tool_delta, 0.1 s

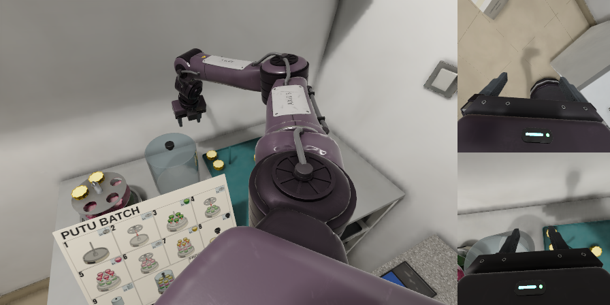R -151 530 705, -15 92 37, 92 0 38, 60. L -566 664 -124, -10 99 4, 40 0 92, 110. Base. Head -66 45. Camera 748, 0 71 71, 100 0 0

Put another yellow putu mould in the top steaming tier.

R481537532500498499500 L500500500 B500500500
